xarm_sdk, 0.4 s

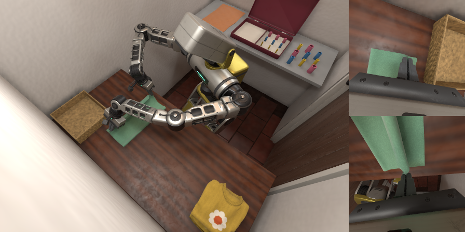R 318 -194 899, -26 12 -96, 35 -91 -21, 2. L 615 -70 901, 43 1 -90, 34 -93 15, 2. Base. Camera 554 479 1811, -27 -43 -86, -87 48 3
right.set_servo_cartesian([318.0, -194.4, 899.1, -167.8, 11.5, 23.2])
right.set_gripper_position(15)
left.set_servo_cartesian([614.5, -70.0, 901.3, 170.4, -23.8, 23.8])
left.set_gripper_position(16)
base.move(0.0, 0.0, 0.0)

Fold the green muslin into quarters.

right.set_servo_cartesian([326.7, -220.2, 847.6, -167.8, 10.4, 22.7])
right.set_gripper_position(0)
left.set_servo_cartesian([623.6, -95.7, 851.0, 168.1, -26.7, 24.8])
left.set_gripper_position(0)
